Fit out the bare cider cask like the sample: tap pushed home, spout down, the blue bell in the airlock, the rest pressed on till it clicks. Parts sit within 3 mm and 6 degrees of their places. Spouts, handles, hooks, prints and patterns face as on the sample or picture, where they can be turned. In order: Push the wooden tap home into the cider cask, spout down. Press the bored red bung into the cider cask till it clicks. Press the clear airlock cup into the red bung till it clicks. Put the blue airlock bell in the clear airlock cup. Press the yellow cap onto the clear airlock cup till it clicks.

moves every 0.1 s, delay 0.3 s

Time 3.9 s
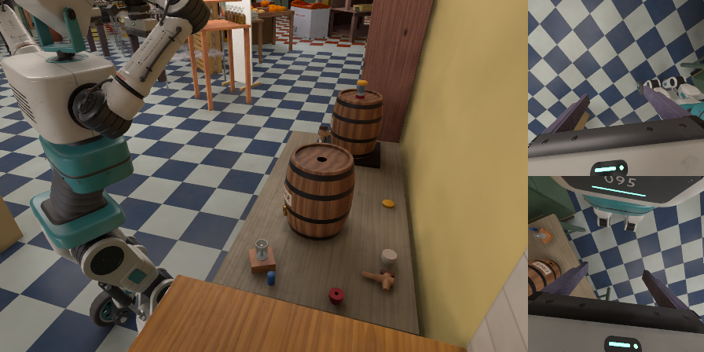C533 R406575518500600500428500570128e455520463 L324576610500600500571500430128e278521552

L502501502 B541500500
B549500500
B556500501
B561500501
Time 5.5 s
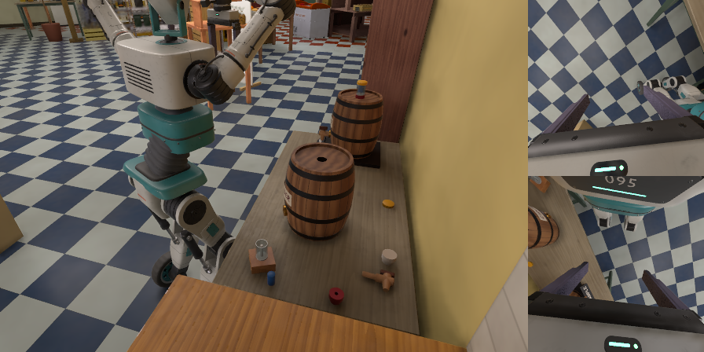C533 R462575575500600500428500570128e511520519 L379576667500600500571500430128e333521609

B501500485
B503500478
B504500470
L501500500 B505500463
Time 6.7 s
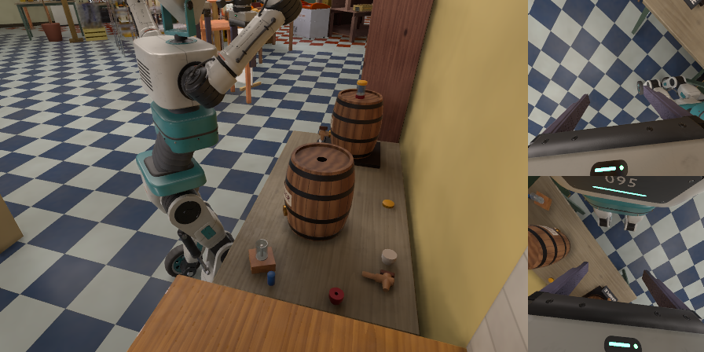C533 R482575563500600500451500587128e513520498 L429576675500600500548500413128e365521631

R500500499 B509499420
B509499418
B510499417
B510499417
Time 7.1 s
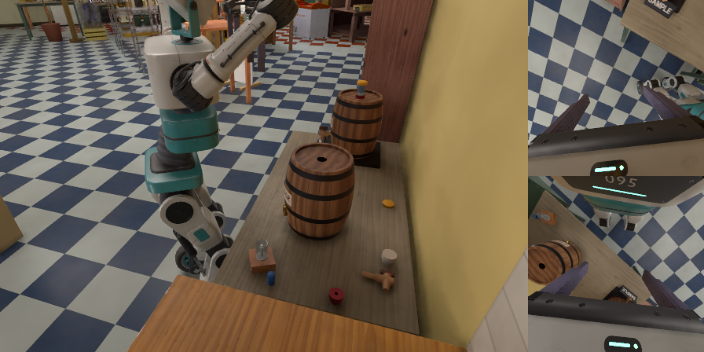C533 R493575549500600500473500596128e509520479 L468576670500600500527500404128e395521642

L501500500 B510499418
B509500419
B509500420
B509499423
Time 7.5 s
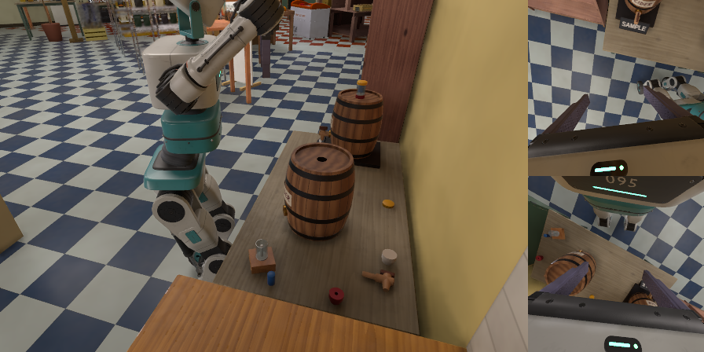C533 R501575530500600500498500600128e499520459 L507576654499600500502500400128e429521645

B508499427
B508499431
L499500501 B507500436
R500500501 L499500501 B507500441
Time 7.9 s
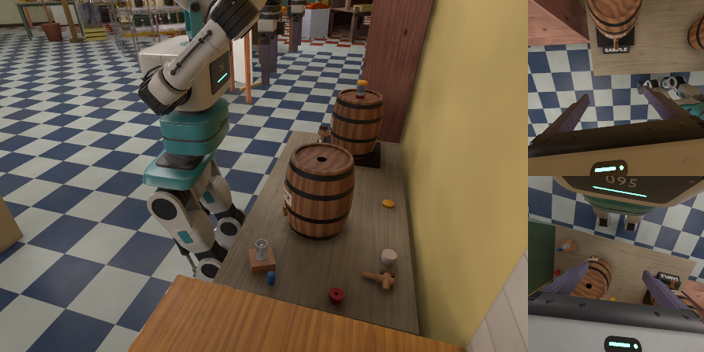C533 R504575512500600500522500598128e485520442 L539576630500600500478500402128e462521640

B506500447
B506500453
B505500459
L500500501 B504500466
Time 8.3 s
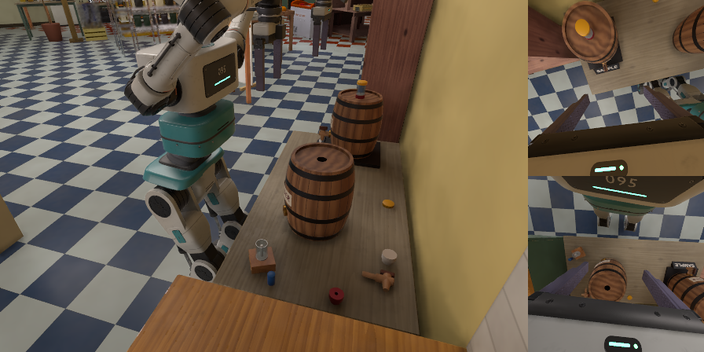C533 R504575497500600500540500592128e470520432 L560575606500600500460500408128e487521630

B503500474
L499500501 B502500482
B501500489
R500500501 L500500501
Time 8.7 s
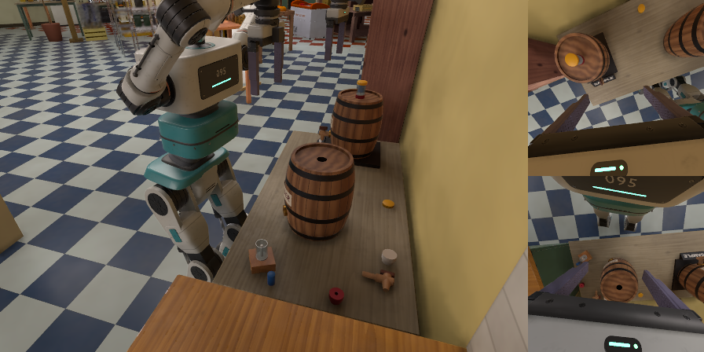C533 R502575488500600500550500586128e460520427 L571575590500600500449500414128e503521621

L500500501
hold
hold
hold
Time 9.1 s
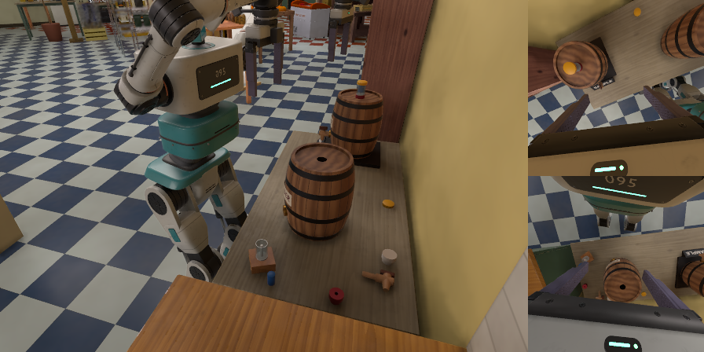C533 R501575486500600500553500585128e457520426 L573575586500600500447500415128e507521619

R503504494500500499460 L497505500499502502460
R507509487499499497460 L492512500497505503460
R513517476498499495460 L484524498495508504460
R517524467498499495460 L476534496494510505500
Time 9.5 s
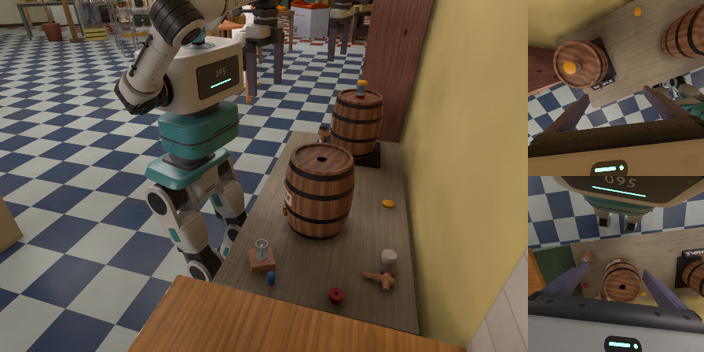C533 R501575486500600500553500585128e457520426 L573576586500600500447500415128e506521619

R521530462498499495460 L471540492493512507460e494527522
R524533460498499494467 L468541488492513507468e494527520
R524534461498499493500 L466540484490513507500e494526517
R524534463498499492500 L465537481489514507500e493522514
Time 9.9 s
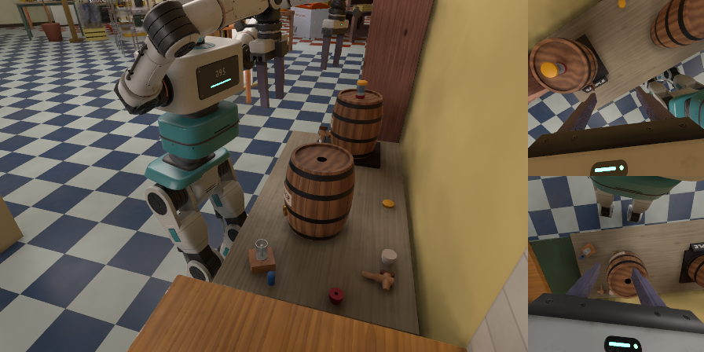C533 R507583474507600498551498586065e456524419 L564587585492599493437490423088e505529626

R525535464497499492500 L464534477488515507500e495518510
R526535465497499492500 L464531472487516507500e499516507
R527536467497498492500 L464527469486516507500
R527537468497498492500e497518489 L464523466485516507500
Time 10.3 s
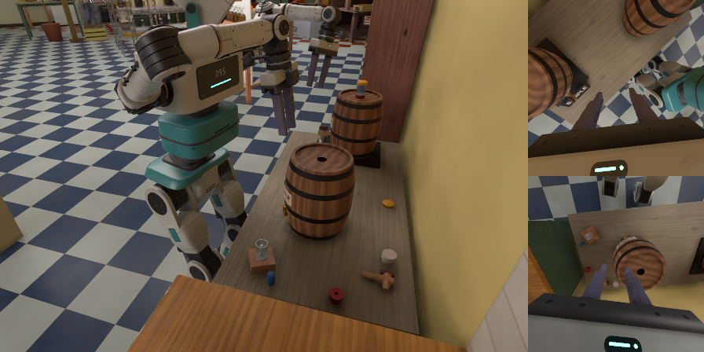C533 R517597459516599496550496587042e453534409 L551603579481597482426474438062e502540634

R528538469497499492500 L465520462484515506500
R528538470497499491500 L465516460483515505500
R529540472497499491500 L466512457482514504500
R529540473496499491500 L468509456482513503500
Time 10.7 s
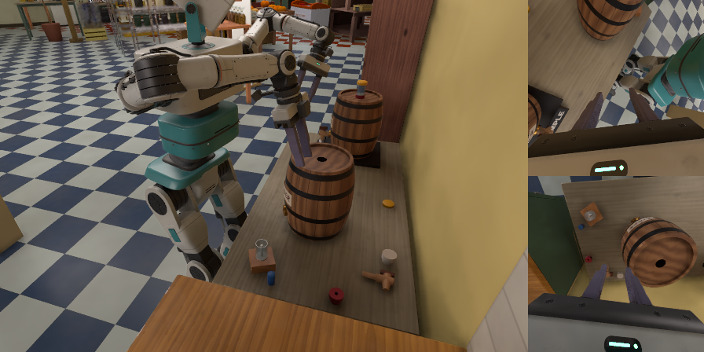C533 R530615443528596492547494588042e451543403 L533616564464587467417454469062e503547636

R529540475496499491500 L469505455483512503500
R530540477497499492500 L471502454483511502500
R530541479497499492500 L472500453483510502500
R530542480497499492500 L473497452484509502500
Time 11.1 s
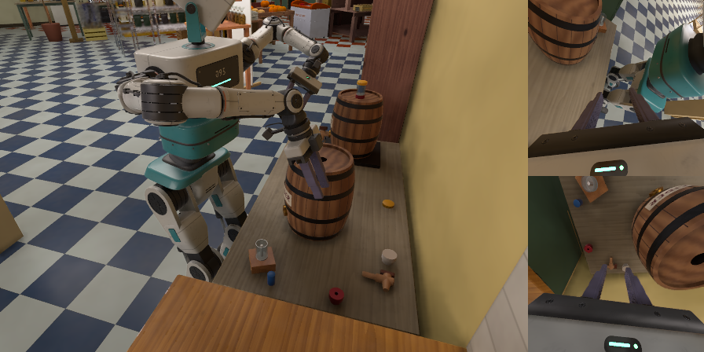C533 R542632431540591488544493590042e453553400 L519621545451574455417445500062e509555636

R531543482497499492500 L474494451485508501500
R531544484497499492500 L476492451486506501500
R531544487497499493500 L477491451487505500500
R530544488498499493500 L478490451487505500500
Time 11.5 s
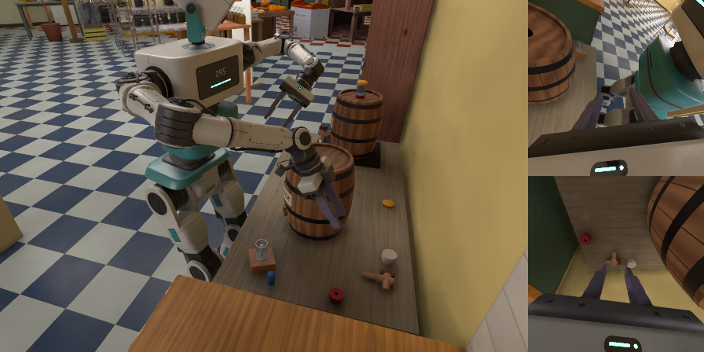C533 R555651421550585484542492591042e457565401 L506620524441561447420445526062e520569632

R528543491498499494500 L479488451488504500500
R526541493498500495500 L480487451489503500500
R520530496499500495500 L481487454489503500500e519527456
R512519498499500496500 L484488458490503500500
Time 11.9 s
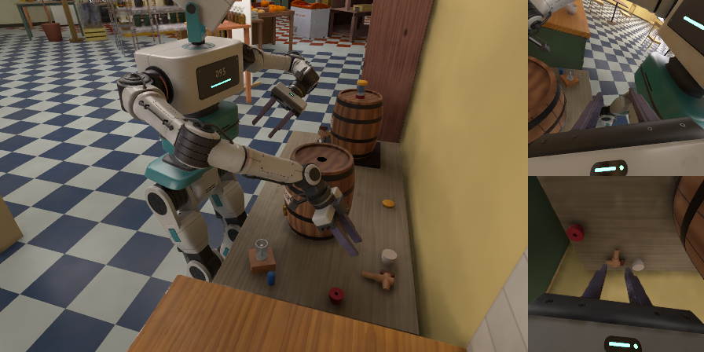C533 R567670415558580482539492592042e464580406 L495616503435549442424452544062e532589619

R506508499 L488492469492502500500
L492496481494501500500
L496499491
hold
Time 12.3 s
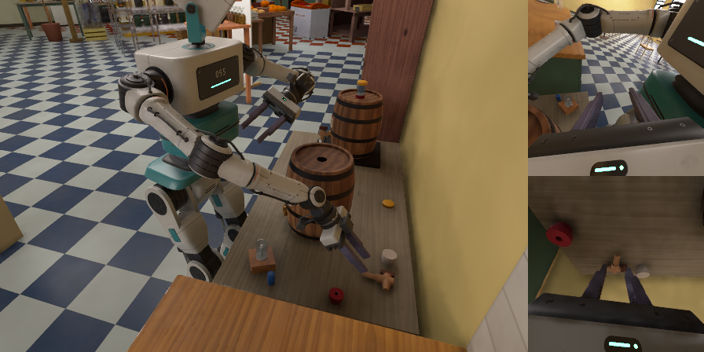C533 R574682414562576481538492592042e469592414 L487611484432540439427459555062e541602599

hold
hold
hold
R502505499
R504511499
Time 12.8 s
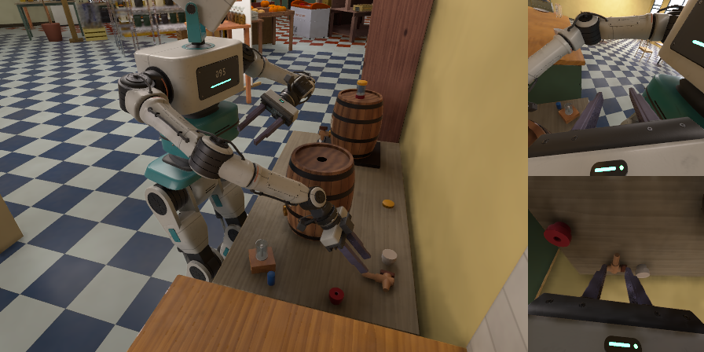C533 R575682414562576481538492592042e469593415 L486610480431538438427461557062e541605594

R506517499
R508520497
R507519498
R505514499
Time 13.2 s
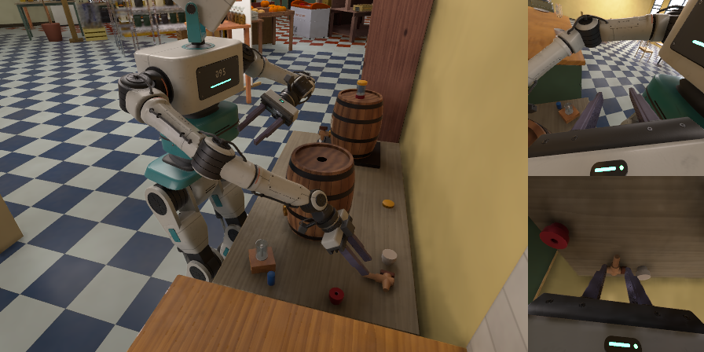C533 R575685413563576481538492592042e470594417 L486610480432538438427461557062e541605594

R503507499
hold
hold
R500500500500499500470
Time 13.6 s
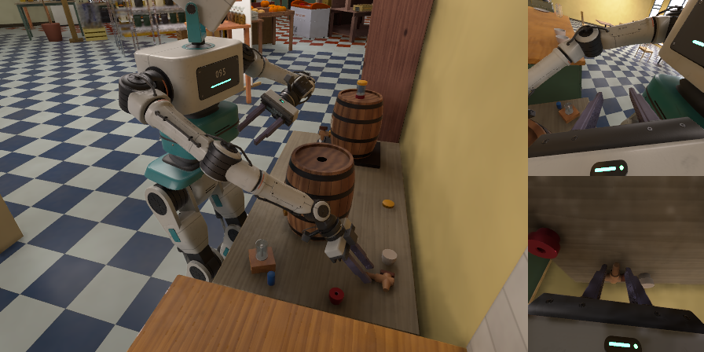C533 R578693413562576481538492592042e473601424 L486610480432538438427461557062e541605594

hold
R500500499500500500500
hold
hold
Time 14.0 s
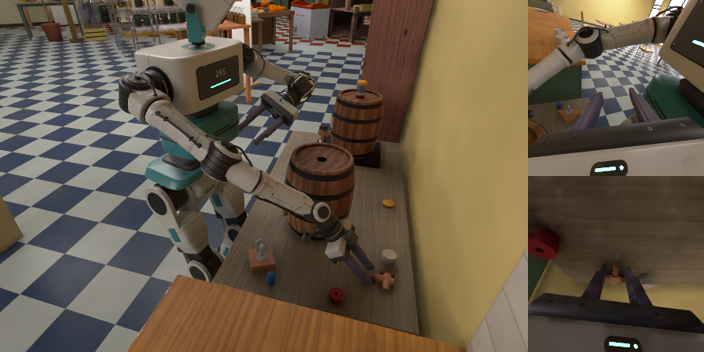C533 R579693413563576481537492592042e473601425 L486610480432538438427461557062e541605594

hold
hold
R500500501500500500495
hold
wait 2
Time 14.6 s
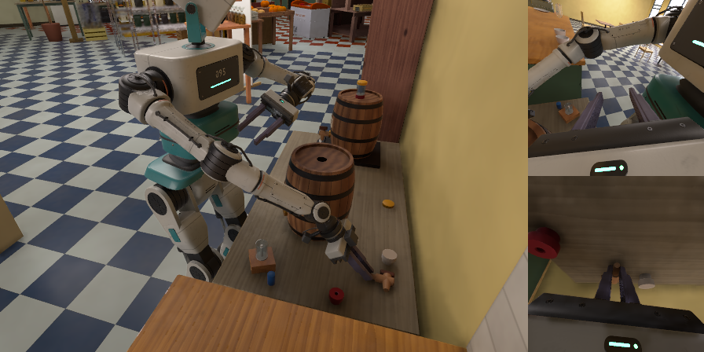C533 R579693412563576481537492592016e473601425 L486610480432538438427461557062e541605594

R500493500
R499484500501500500500
R494472501505499502500
R486463505510498504500e488465467
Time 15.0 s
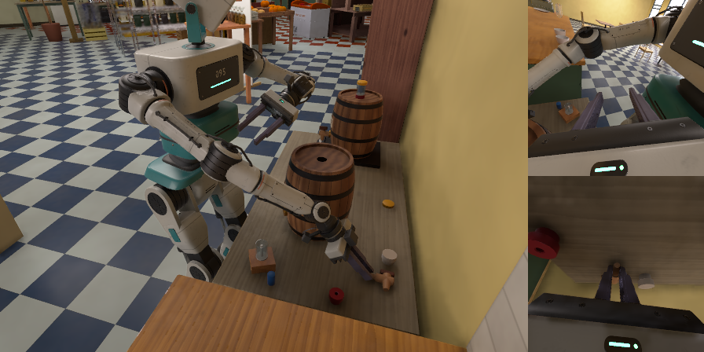C533 R579693413563576481537492592015e473601425 L486610480432538438427461557062e541605594

R478458508513497505500
R471458511515497506500
R466459514516497507500
R464460516517497508500
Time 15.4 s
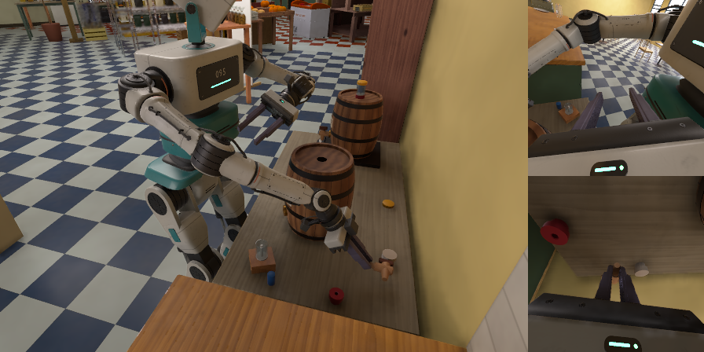C533 R575679414560579490536484592015e470591416 L486610480432537438427461557062e541605594

R463462518518496509500
R461463519519496510500
R460464519520496511500
R458465520521496513500
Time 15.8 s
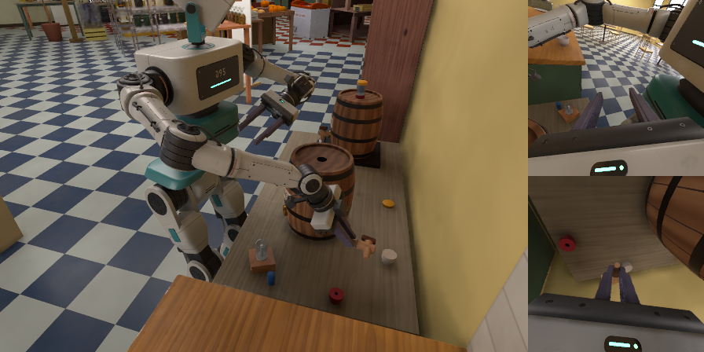C533 R562664419553584508536469588015e458579401 L486610480431537438427461557062e541605594

R457466522522495514500
R457467522522495514500
R457468522521495515500
R457469523520495516500e493498497
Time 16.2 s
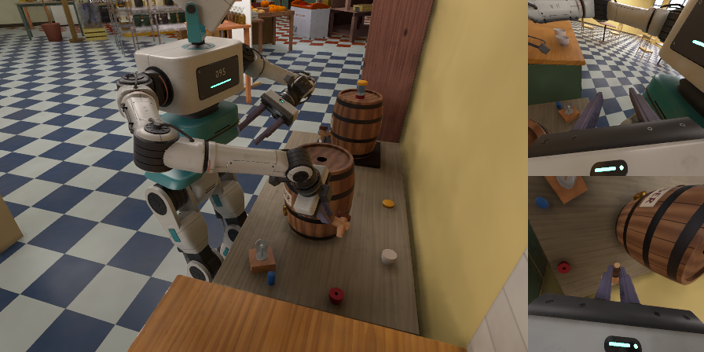C533 R542647428536585538538449577015e446575394 L486610480432537438427461557062e541605594

R457470523520495517500e495499498
R456472522520495517500e493500497
R456473522519494517500 L500500500e501503500
R456472523518493518500 Le500499501
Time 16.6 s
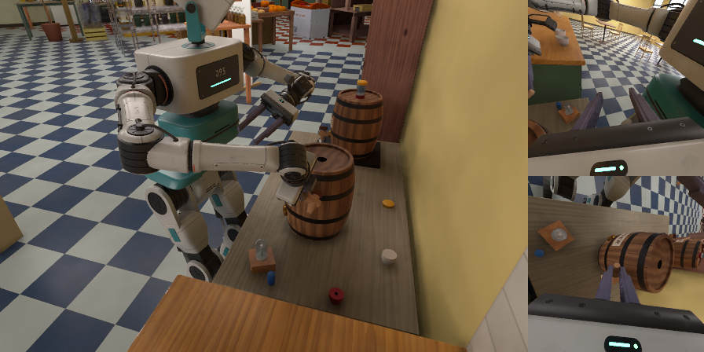C533 R524633437515575564546437563015e440574392 L486610480431537438427461557062e541604594

R454472524518493518500
R453475525517493519500
R453475525516492518500
R453477525515491518500
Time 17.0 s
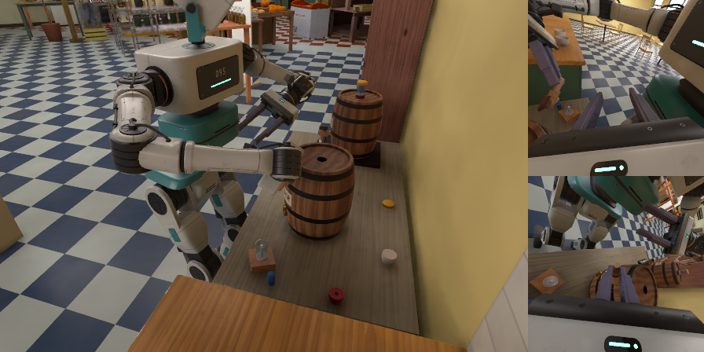C533 R505621447491556583558436550015e437574391 L486610480432538437427461557062e541604594

R455481525514491517500 L497502497
R460484522512492515500 L492504493
R474490514509494511500e498505500 L487507488
R487495507506496507500 L482510484
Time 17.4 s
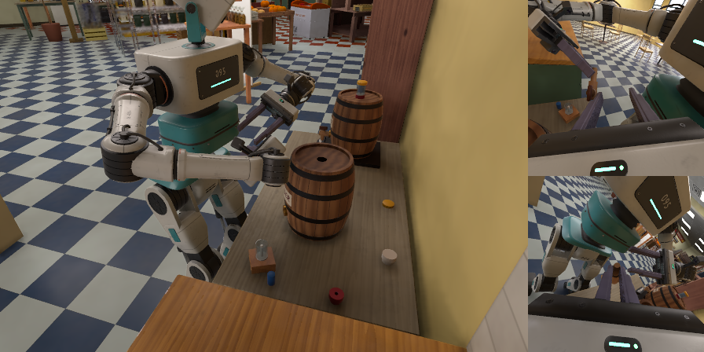C533 R485611458470530590569442543015e432578390 L485610480432538437427461557062e541605594

R496498502503498504500 L480512481
L480511482499500500500
R500500500 L484508486
L490506492
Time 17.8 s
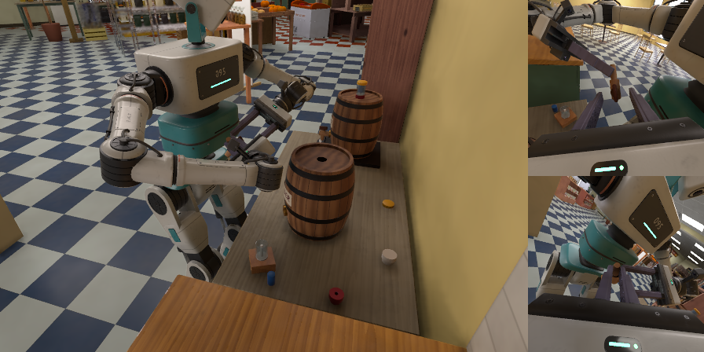C533 R475607464459514590574448542015e430580389 L479614474431537438427461557062e542608588

L496503496
hold
hold
hold
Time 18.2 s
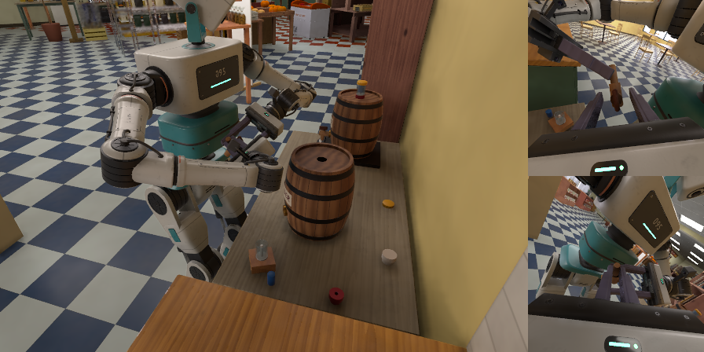C533 R475607464459514590575448542015e430581390 L473617469431537437427462557062e541612581

L499500501
L498500501501499501460
L499500501501499501460
L500500500500500500460
hold
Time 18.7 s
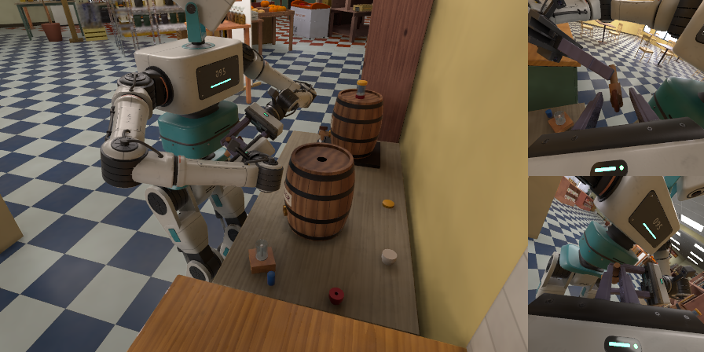C533 R475607464459514590575448542015e430581390 L473617469431537437427462557062e541612580

L500500500500500500460
L500500500500500500462
hold
hold
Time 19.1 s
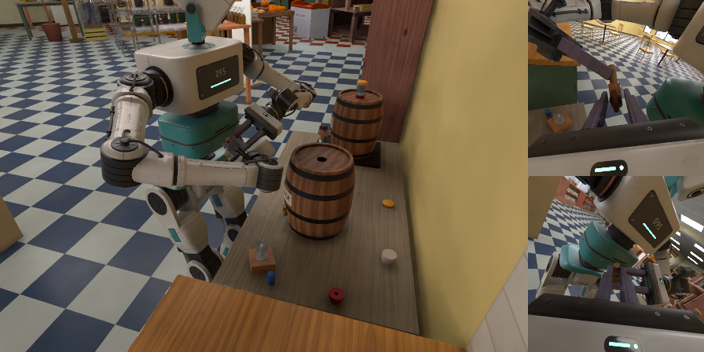C533 R475607464459514590575448542015e430581390 L473617469431537437427461556027e541612581

hold
hold
R500500500500500500519
hold
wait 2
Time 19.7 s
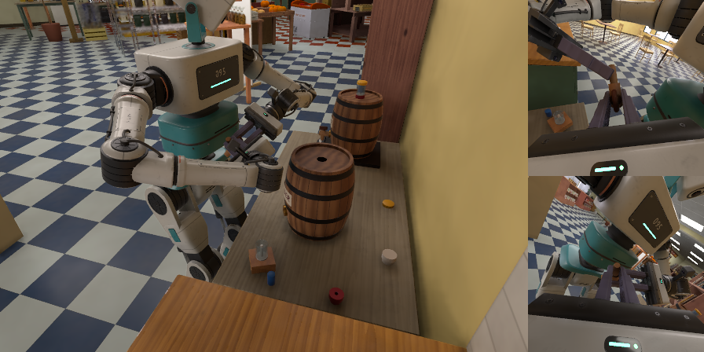C533 R475607464459514590575448542015e430581390 L473617469431537437427461556024e541612581

R501500499
R503499493
R508498486499500500500
R520496478496503502500
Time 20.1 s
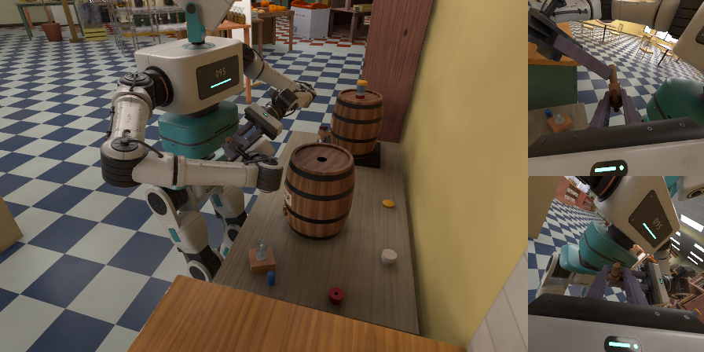C533 R475607464459514590575448542034e430581390 L473617469431537437427461556024e541612581

R533496475491507504466 L500500500501500500500
R546497486486512507500e521485505 L501503500504498501500
R555499500482516509500e522480506 L502508500509496501500
R557502511481519510500e521478506 L505519500517492501500
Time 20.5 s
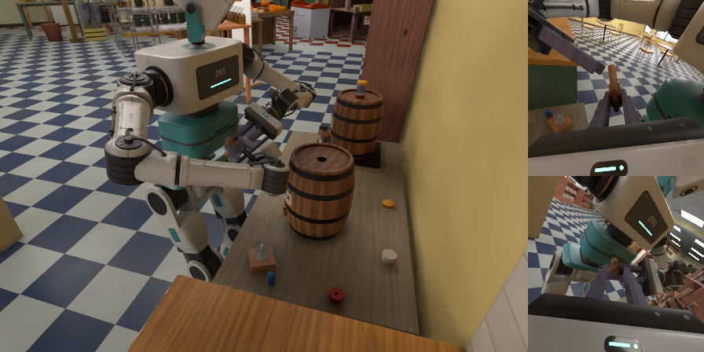C533 R481606456462517591577452541034e433580390 L473617469432537437427461556024e541612580

R556505515481522511500e517478506 L507529499523487501500e507497493
R554505518482524511500 L508534499527484501500e508490484
R552507520483525510500 L509536500528482501500
R552509523485526510500 L511536500527480500500
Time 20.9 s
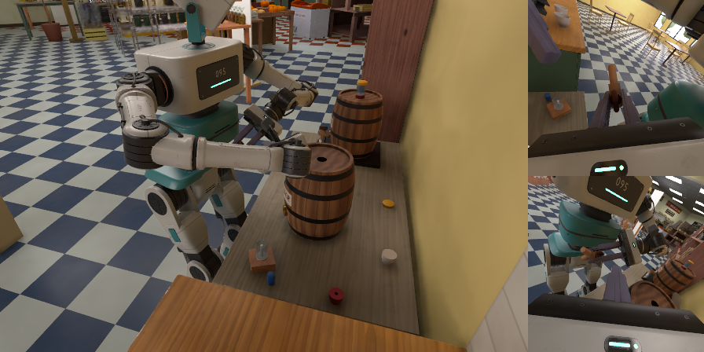C533 R504606457480537591591473531000e442572393 L474623469437548439423450541024e543610579

R552511525486527509500 L510534500526478499500
R550514528488526507500e521476516 L510533501525476498500
R547518528490524506500 L510532501523475498500
R538523524492521505500 L510530501521474497500
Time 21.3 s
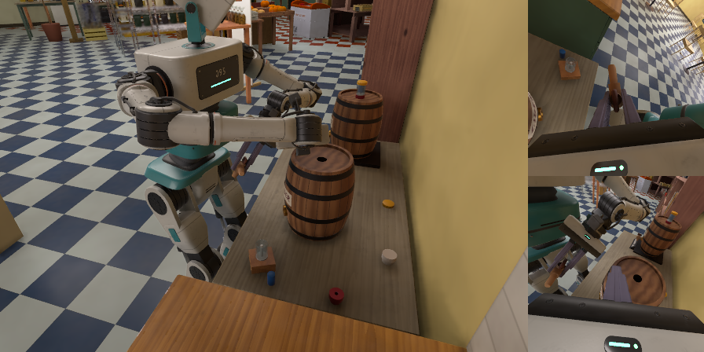C533 R527609466504557582600493500000e449564396 L478639469452570448419442496024e545608570

R527527518494517503500 L510530501520473496500
R514526510497510501500 L510530502519472495500
R504525504499504500500 L510530502517472494500
R500524501 L511530502515471493500
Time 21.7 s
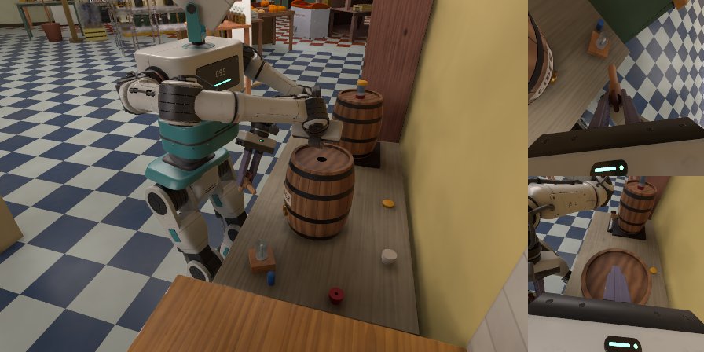C533 R545618476523569569595500468000e459555404 L482653469473588460427455448024e544609557

R500523500 L512530502514470492500
R500521500 L513531502512470490500
R500519500 L513531502510471489500e479510476
R499522500 L515531502509472488500e480509479
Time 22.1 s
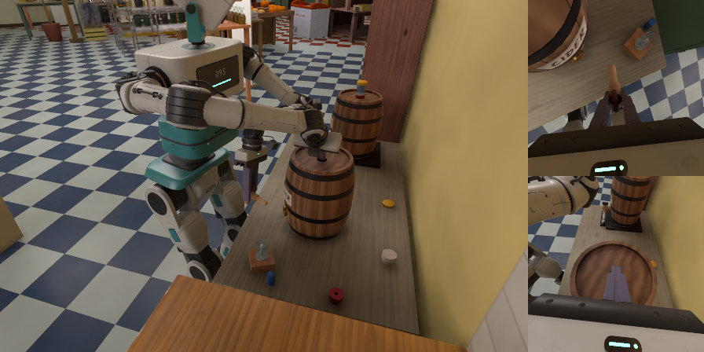C533 R547628478527570566593500463000e462558406 L487666470496597477455478414024e538613544

R499526500 L518529502507474489500e480510483
R499527500 L516520502504480491500e486508489
L512509502502488494500
L507503500501494498500
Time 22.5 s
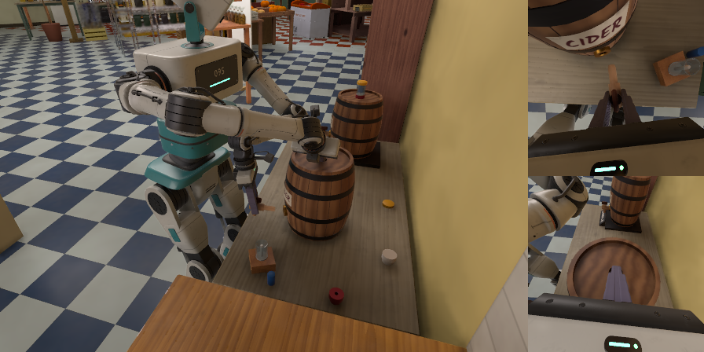C533 R547631478529568567593498463000e462562405 L492678471516598494489496401024e528618533

hold
hold
L501501500500501500500
hold
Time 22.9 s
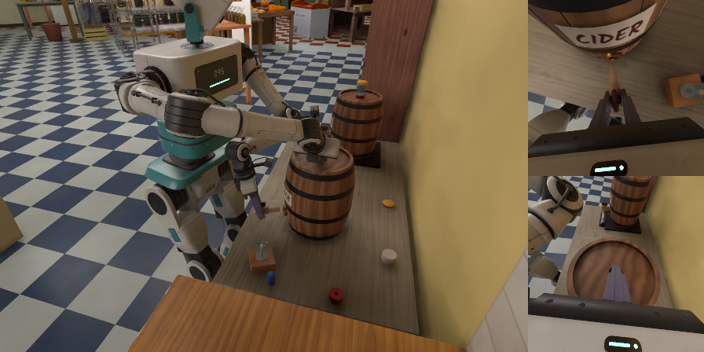C533 R547631478529568568593497463000e462562405 L497683471526596503511500401024e524620530

hold
L502500499
hold
L503501499
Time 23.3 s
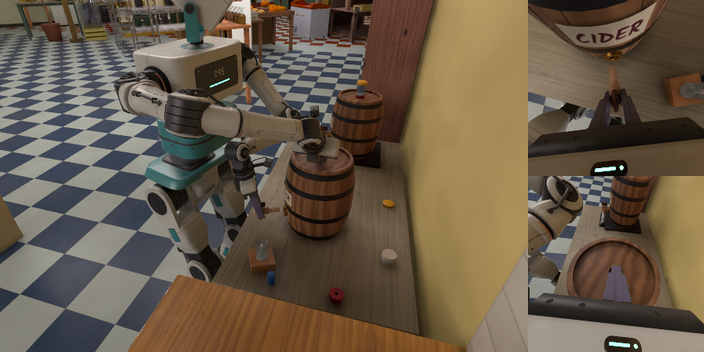C533 R547631478529568568593497463000e462562405 L497683472527596503510500401024e524620530

L504501499
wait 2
R500524500 L505501497500498501500
R500522500 L508502495500496502500
R500521500 L509502495
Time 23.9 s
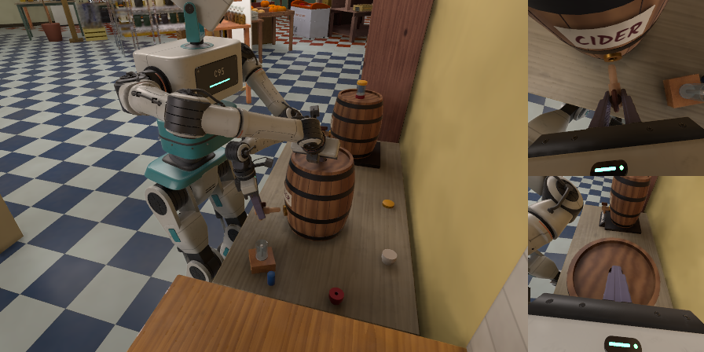C533 R547631478529568568593497463000e462562405 L497683471527596503510500401024e524620530

L509501497500498501500
L509501499
L509501500
L511501501
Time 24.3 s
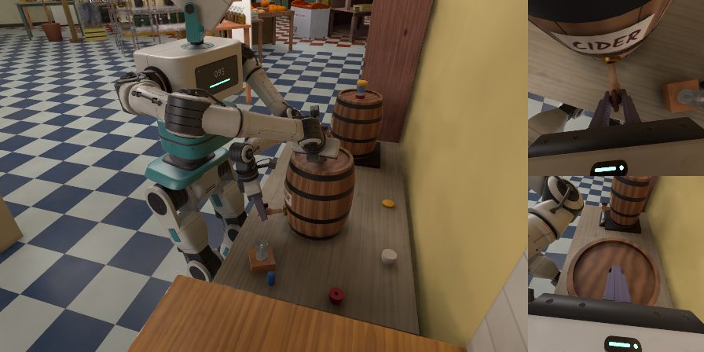C533 R547631478529568568593498463000e462562405 L499684470525597504514500401024e524620530

L514501501
L517501502
L520502502
L521502502
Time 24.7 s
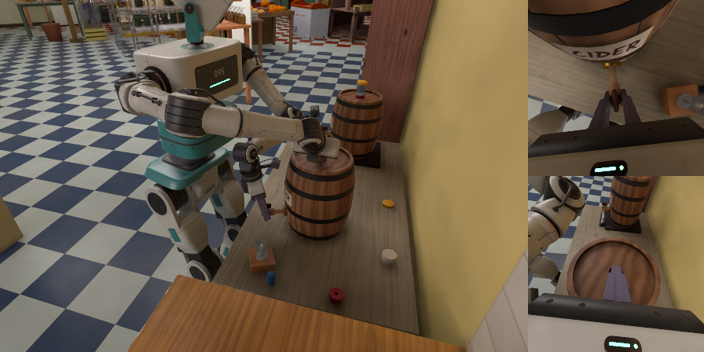C533 R547631478529568568593498463000e462562405 L501683470525597504515500401024e525620531

L521502502
L521502502
L521502503
L519502502
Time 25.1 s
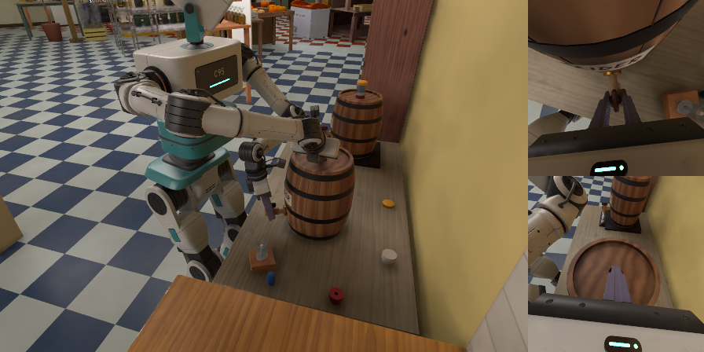C533 R547631478529568568593498463000e462562405 L505683470524597504515500401024e528619533

L518502502
hold
hold
hold
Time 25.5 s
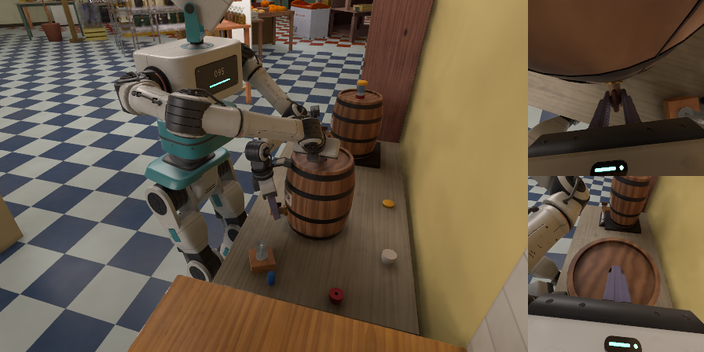C533 R548631478529568568593498463000e462563405 L510683471524597503514500401024e530618535

L517502502
L519502502
hold
hold
hold
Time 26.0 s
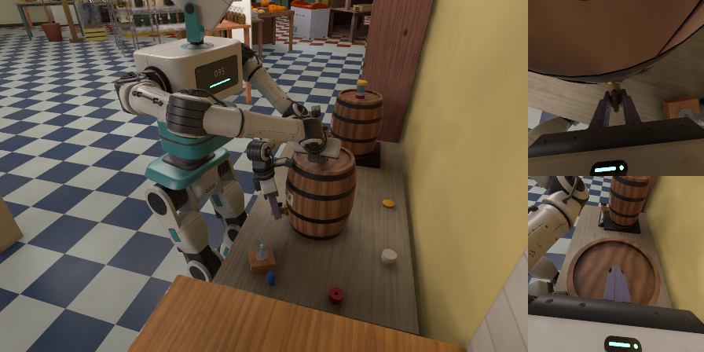C533 R548631478529568568593497462000e463563405 L511683471523597503514500401024e530618536

R495516500498499503500 L513502501
R497511500499499502500 L509502501500499499500e503496501
R499506500499500501500 L505501500500500500500
R500502500499500500500 L501501499500500501527
R501501500
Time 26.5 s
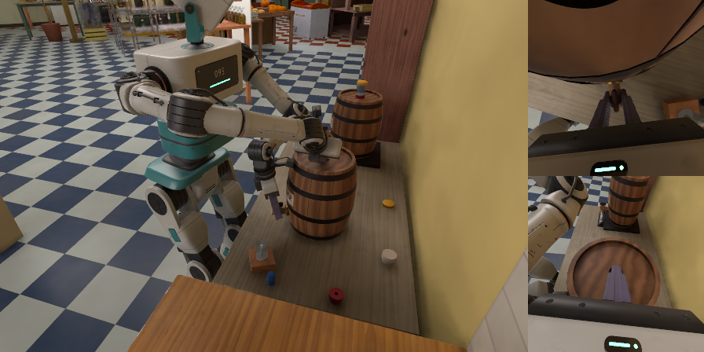C533 R549631478530568567592497462000e463563406 L512683471523597503514500401024e530618536

hold
hold
hold
hold
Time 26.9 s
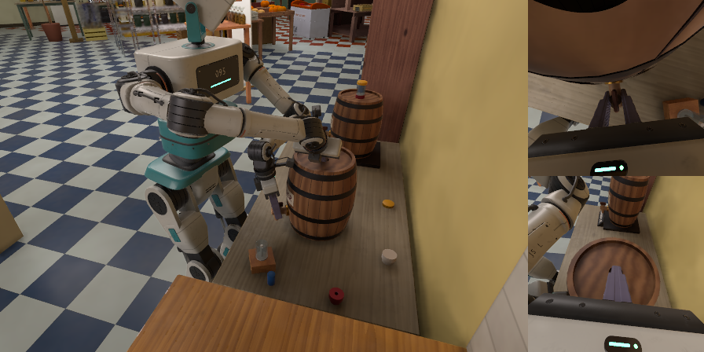C533 R549631478530568567592497462000e463562405 L511683471523597503514500401024e531617536

R501499500
R501493500
R500485500500500500540
R499473496500502501540e495480500
